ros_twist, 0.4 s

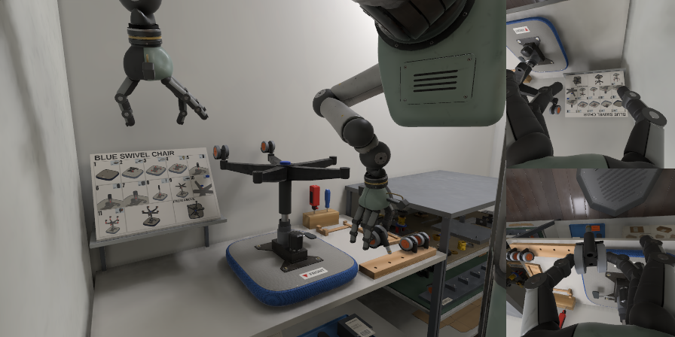R 182 -149 246, -4 -19 -98, 40 89 -20, 42, tips 0 -31 144, 23 78 145, 0 29 146, -23 78 145. L 537 325 579, 28 -23 -93, 60 80 -2, 86, tips 0 52 145, 23 -103 129, 0 -51 147, -23 -103 129. Base. Camera -3 666 568, 61 -77 -17, -78 -62 -2

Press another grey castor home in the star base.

right_twist: {linear: {x: 0.096, y: 0.182, z: 0.168}, angular: {x: -0.01, y: -0.01, z: -0.01}}
right_gripper: {position: 0.027}
right_thumb: {thumb_x: 0.000, thumb_y: 0.000, thumb_z: 0.000}
right_index: {index_x: 0.000, index_y: 0.000, index_z: 0.000}
right_middle: {middle_x: 0.000, middle_y: 0.000, middle_z: 0.000}
right_ring: {ring_x: 0.000, ring_y: 0.000, ring_z: 0.000}
left_twist: {linear: {x: -0.001, y: -0.001, z: 0.001}, angular: {x: 0.00, y: 0.00, z: 0.00}}
left_gripper: {position: 0.085}
left_thumb: {thumb_x: 0.000, thumb_y: 0.000, thumb_z: 0.000}
left_index: {index_x: 0.000, index_y: 0.000, index_z: 0.000}
left_middle: {middle_x: 0.000, middle_y: 0.000, middle_z: 0.000}
left_ring: {ring_x: 0.000, ring_y: 0.000, ring_z: 0.000}
cmd_vel: {linear: {x: 0.000, y: 0.000}, angular: {z: 0.000}}
